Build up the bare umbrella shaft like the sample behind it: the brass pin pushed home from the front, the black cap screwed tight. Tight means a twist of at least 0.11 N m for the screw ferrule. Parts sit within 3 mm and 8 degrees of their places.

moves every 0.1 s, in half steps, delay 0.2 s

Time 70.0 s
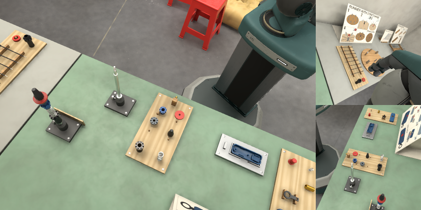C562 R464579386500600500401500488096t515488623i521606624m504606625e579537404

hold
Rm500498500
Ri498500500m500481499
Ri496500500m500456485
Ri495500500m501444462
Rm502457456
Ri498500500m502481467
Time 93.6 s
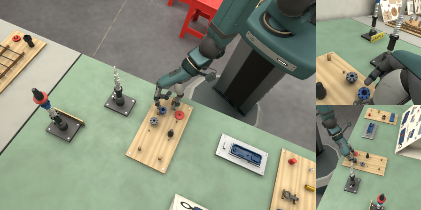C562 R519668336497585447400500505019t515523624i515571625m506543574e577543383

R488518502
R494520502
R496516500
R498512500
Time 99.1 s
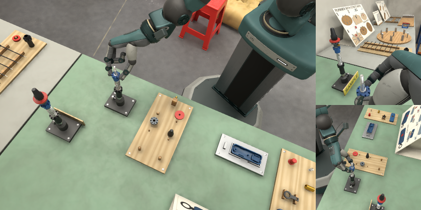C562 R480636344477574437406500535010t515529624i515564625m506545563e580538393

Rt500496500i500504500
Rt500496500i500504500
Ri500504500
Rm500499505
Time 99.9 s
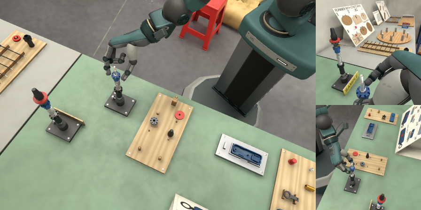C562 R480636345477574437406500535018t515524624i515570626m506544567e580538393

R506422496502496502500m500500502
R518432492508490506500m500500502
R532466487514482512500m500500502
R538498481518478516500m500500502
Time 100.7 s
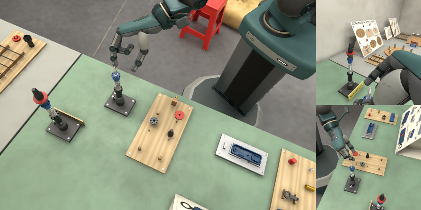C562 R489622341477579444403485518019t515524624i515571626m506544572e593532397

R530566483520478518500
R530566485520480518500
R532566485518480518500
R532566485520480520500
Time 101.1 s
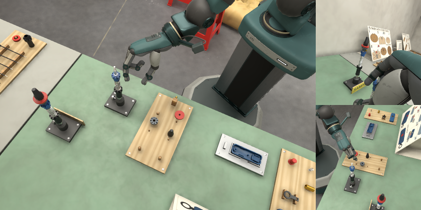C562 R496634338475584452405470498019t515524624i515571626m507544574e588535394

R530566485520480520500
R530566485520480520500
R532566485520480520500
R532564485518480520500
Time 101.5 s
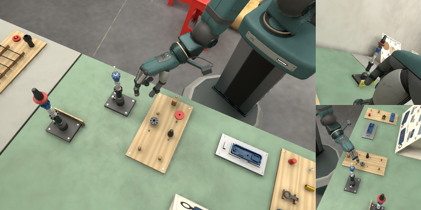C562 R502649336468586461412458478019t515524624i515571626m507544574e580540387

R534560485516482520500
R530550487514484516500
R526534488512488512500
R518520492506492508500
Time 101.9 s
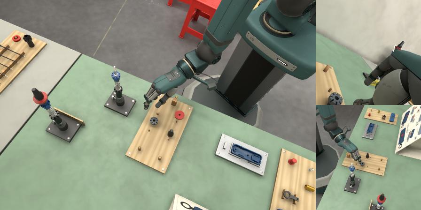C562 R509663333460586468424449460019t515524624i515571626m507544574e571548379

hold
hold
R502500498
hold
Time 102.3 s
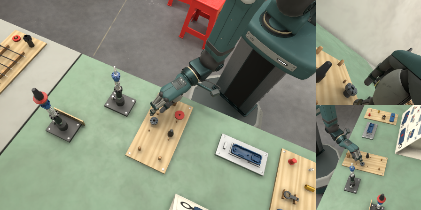C562 R512668331456585470430447452019t515524624i515571626m507544574e569552375

R500500496506498500500
R498500494516492500500
R496500488528486501500
R494500484538482503500
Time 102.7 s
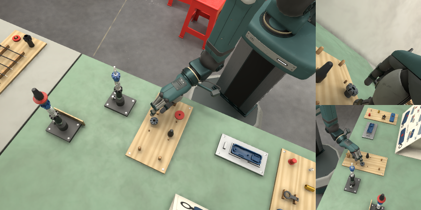C562 R512668331456585471431448451019t515524624i515571626m507544574e569552375

R494502482544476503500
R494502480546474501500
R496502480544472501500
R496504482544470501500
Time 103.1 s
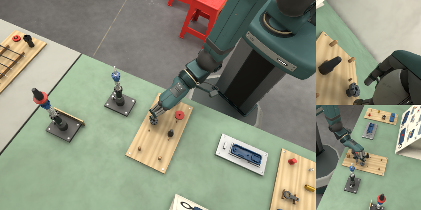C562 R511669329458590489440463430019t515524624i515571626m507544574e573549375

R498508486540470501500
R498512488532474501500
R500514492522482500500
R500516498512490500500
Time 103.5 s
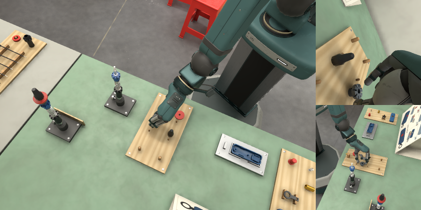C562 R510670326457590509458489410019t515524624i515571626m507544574e575547375

R500514500506496500500
hold
hold
R502500500500500500500
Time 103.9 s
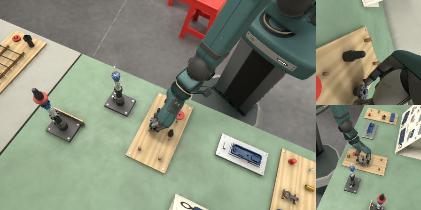C562 R510673325456588515467500406019t515524624i515571626m507544574e574549373

hold
Rt500505500i500494500
hold
Ri500494500
Rt500504500i500494500
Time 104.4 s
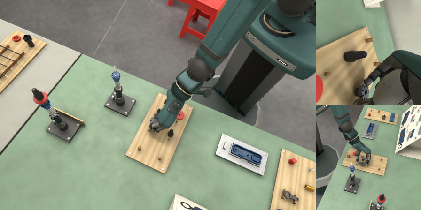C562 R510673325456588515467500406015t515526624i515568626m507544574e574549373

Rt500503499i500496499
Rt501507498i501492497m500500498
Rt501510497i502490496m500500497
hold
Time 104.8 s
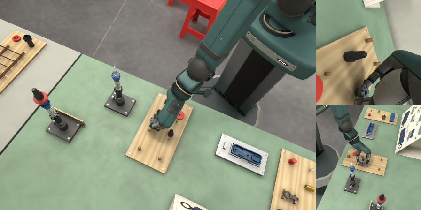C562 R510673325456588515467500406012t515527624i515565626m507544574e574549373

R498486500t501511498i501491498m500500497
R498462500m500500497
R492436504500502500500m500500497
R482416512500504500500
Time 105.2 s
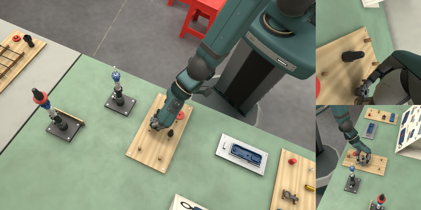C562 R510671325456588516467500406011t515528624i515564625m507544570e575548374

R470406519500508500500i502490497m500500497
R462404523500508500500
R458404525500510500500
R456406525500510498500t501510497m500500497
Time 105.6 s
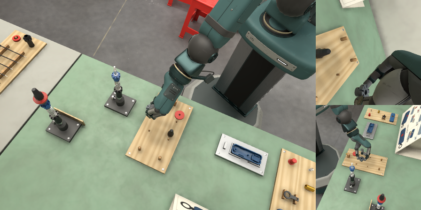C562 R505653328456588517463500407011t515528624i515564625m507544567e582540382

R453406527502510500500
R453406527502508500500
R449414531500510500500m500501499
R441434537500512500500
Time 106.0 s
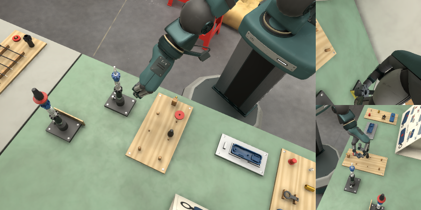C562 R496632333458588520457500410011t515528624i516564625m507544564e589535389

R437460539500512500500
R445486533500510500500
R464500523500506502500
R484502512
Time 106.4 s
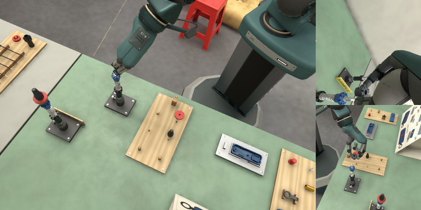C562 R484619341460589524449500414011t515528624i516564625m507545563e588535392

R496500504
R500500502500500500500
hold
hold
R500506500
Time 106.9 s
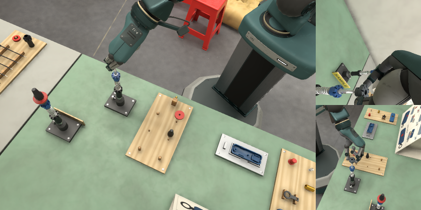C562 R481620343460588525448500415011t515528624i516564625m507545563e586536392

R498512500
R498518500
R500520500
R500520500
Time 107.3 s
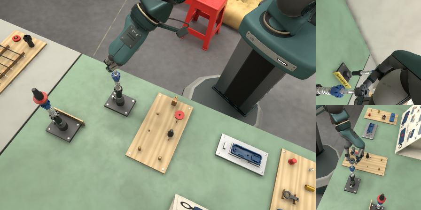C562 R480621343460588525448500415011t515528624i516564625m507545563e585536392

R500520500
R502520500
R502518500
R500518500
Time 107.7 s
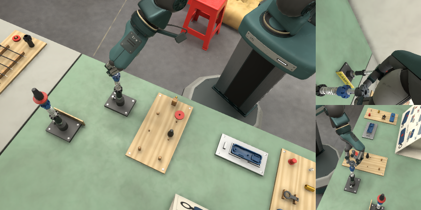C562 R480626343460588525448500415011t515528624i516564625m507545563e584537391

R498518500498502498500
R498510500494510492500
R496502502488522484500
R494498502480534476500
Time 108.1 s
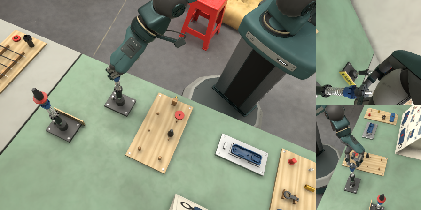C562 R480630343462589524446500416011t515528624i516564625m507545563e582538391

R494498502475544472500
R494498504472548473500
R494498506470550475500
R496500506468552479500
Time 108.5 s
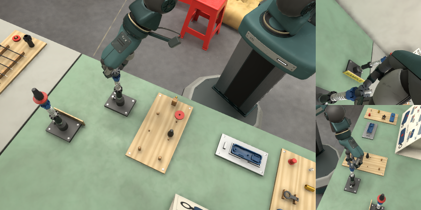C562 R480630343485598516425500434011t515528624i516564625m507545563e579539390

R496500506466554483500
R498500508464552487500
R500500508464552491500
R502500508462550493500
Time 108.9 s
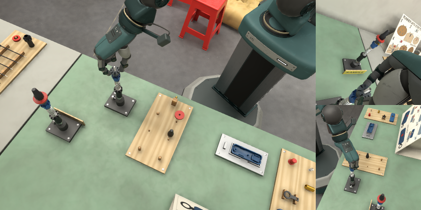C562 R480630343502600493405500469011t515528624i516564625m507545563e578540391

R502502508462546497500t503510498
R502502506470534499500
R502502504478524500500
R500500502488512502500
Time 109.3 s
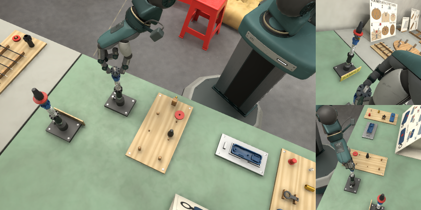C562 R480630344499594466400500504011t515528624i516565625m507545563e580538393

R500500502496504502500
hold
R500500500
Rt501510497i501491498
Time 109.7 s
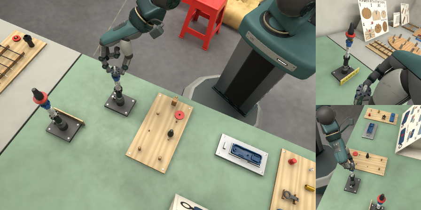C562 R480630344495591458401500512011t516528624i516565625m507545563e581537394

Rt500505499i500498500
Rt500490502i499514503m500499503
Rt499472502i499526502m500499507
Rt499466500i499532499m499499509
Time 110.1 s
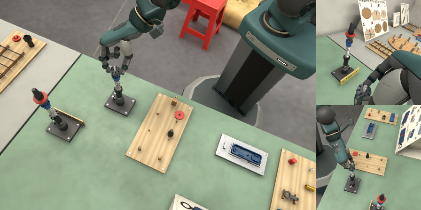C562 R480630344495591459401500512012t516528624i515566626m507545563e581537394

Rt499468497i501528496m499499508
Rm500500505
hold
hold
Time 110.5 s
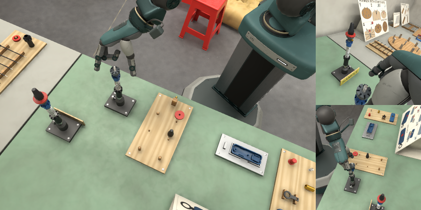C562 R480630344495591459401500512064t515493625i515601625m506543573e581537394

hold
hold
R500484500t500514501i499486501
R500468500t501516500i500484499
R504458500500500498500t500515499i500485497
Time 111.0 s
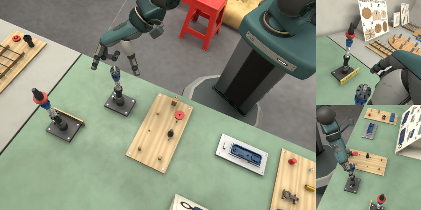C562 R480630344495591459401500512072t515488623i515605624m507544574e581537394

R512454500500502496500t500510493i500487484
R532468503498504490500t501512486i501488484
R556490507496508484500t501510485i501490488
R562516509494510482500t501511489i502490496
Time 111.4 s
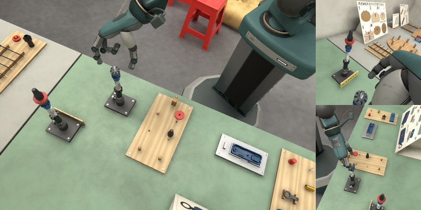C562 R481622344496591458401501513044t515505622i515585620m507544574e586535395

R560538511496510484500t500511494i501490499
R554552513496510484500t501510498
R550556513498510484500t501510499i500495500
R548556511498510486500t500499500i500499500
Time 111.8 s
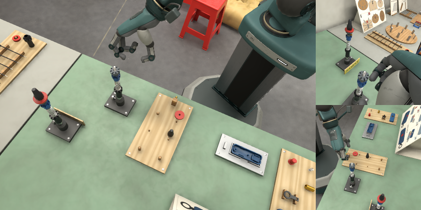C562 R494624346503589455403513519023t517519607i517571608m507544574e592532397

R548556511498510486500t499497499i500497499m500500498
R548556513498508486500t500499500i500498500m499500500
R548558513498508486500t500503500
R548560513498510486500t501504500m500500501
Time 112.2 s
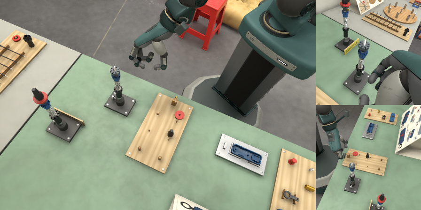C562 R505637349510588453407524527016t517524606i517566608m507544574e593532397

R546558513500510488500t500503500
R546558513500508488500t500501499i500497499
R546558511500508488500t500502500i500499500
R542558507500506490500i500498499
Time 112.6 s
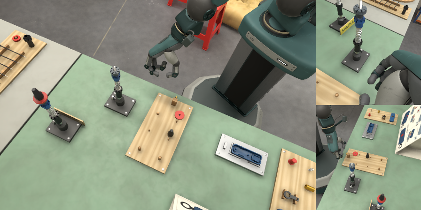C562 R516649351515586451412533533012t517527606i517565608m506543574e592533396

R536558503500504492500i500501500
R530554497500500494500
R526550490
R516542484500496500500
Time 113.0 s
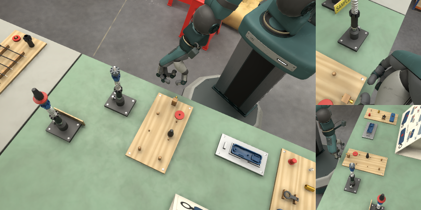C562 R525662353519585450416540537009t517529606i518564607m506543574e587535393

R508534482500494500500
R500522482500494500500
R496512482
R496504488500498500500
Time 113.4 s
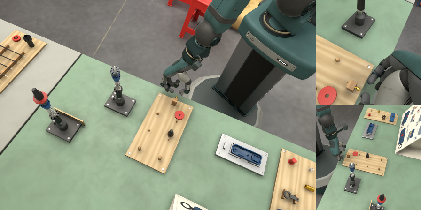C562 R529672350521585451416541534010t517529606i518564608m506544574e581539388

hold
hold
hold
Rt500505500i500495500
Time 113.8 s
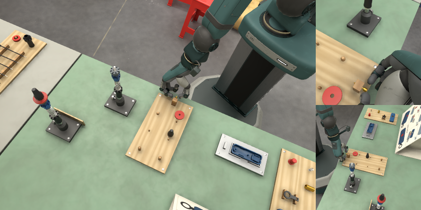C562 R529674347522585452415541533010t517529606i518564608m506544574e579540386

hold
hold
Ri501495500
Ri501495500
Rt501497500i501495500
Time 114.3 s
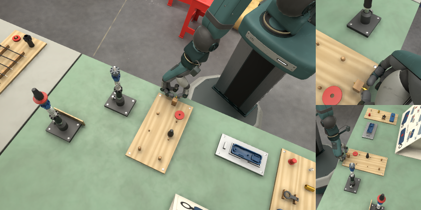C562 R529673347522585452415541533003t517533606i518560608m506543574e579540387

Ri500495500
Rt500497500i500495500
Rt500502499i500499499
Rt500506498i500498498m500500497
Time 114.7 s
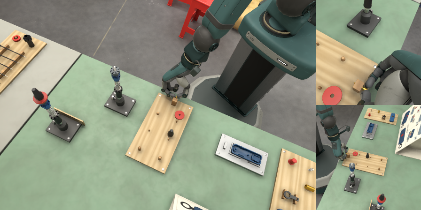C562 R529673347522585452415541533002t518532606i519555608m506543574e579540387

Rt500505500i500498500m500500501
Rt500504501i500498501m500500501
Rt500499500i500499500
Rt500502499i500498498m500500498
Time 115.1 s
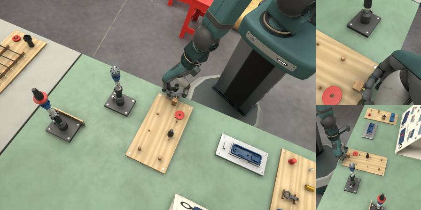C562 R529673347522585452415541533000t518535606i519552607m507544572e579540387

Rt501503498i501497497m500500497
Rm500500497
R504500504t501505498i501496498m500500497
R506500512500502500500m500500497
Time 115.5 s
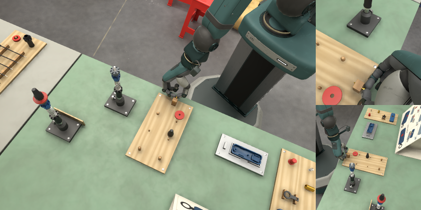C562 R529673347522585452415541533000t518535606i519552608m507543572e579540387

R508500518500504500500t500504498m500500497
R510502520500504500500m500500497
R510502522500504500500
R510498522500504500500m500500497
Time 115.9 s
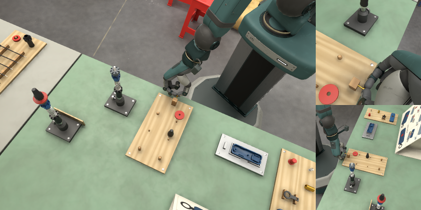C562 R530673350521585451415541534000t518536606i519552608m507544569e580540388

R506480518
R502454512500502500500m500500497
R482436510502502500500
R454430509
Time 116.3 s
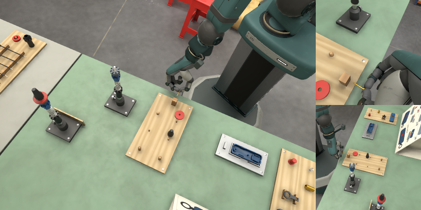C562 R532672354520585451416541536000t518536606i519552608m507544565e582538390

R430432509504502500500m500501499
R418440508504502500500
R412446510506500500500
R410448512506498498500
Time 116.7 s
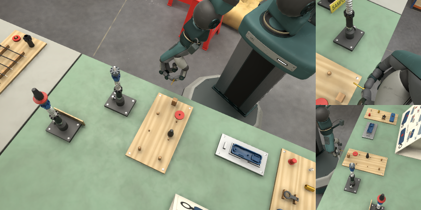C562 R523657356519585452417540538000t518536606i519552608m507544564e590534396

R410448514506498500500
R410448514504498500500
R416452504504498500500
R426458491502496500500
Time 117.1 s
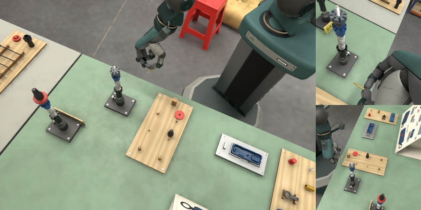C562 R503646358520587455417539539000t518536606i519552608m507545563e585535397

R442468477502494502500
R463480469500494502500
R480492474500496500500
R494498486500498500500
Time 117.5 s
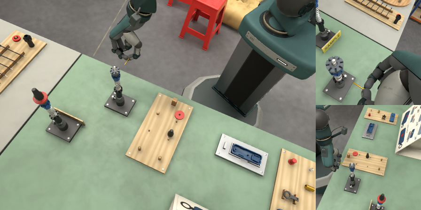C562 R487636357522588458416538537000t518536606i519552608m507545563e577539395

hold
hold
R500500500
R498500498500500504500
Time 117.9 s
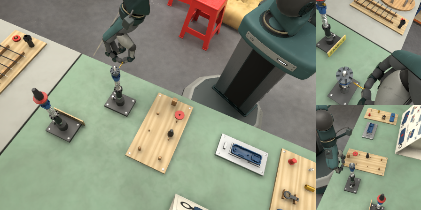C562 R485635353523588459415538536000t518536606i519552608m507545563e575541394

R496498496498498508500
R496498492498498508500
R496498490
R496500490
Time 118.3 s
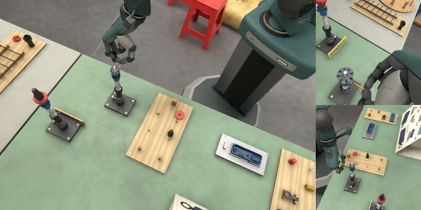C562 R484635353520589458414536535000t518536606i519552608m507545563e576541394

R496500492
hold
R498500498500500500500
hold
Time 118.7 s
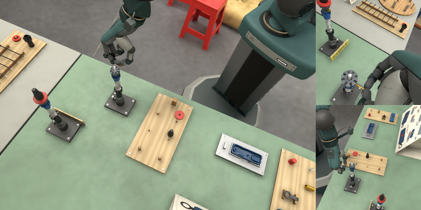C562 R483635351519589458413535534000t518536606i519552608m507545563e575541393

R500500498
hold
R498500498
R496500496
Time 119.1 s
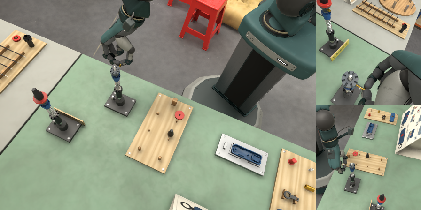C562 R483635351519588458413535534000t517536606i519552608m507545563e575541393

R496500492
R496500490
R496500492
R496500492500500500500
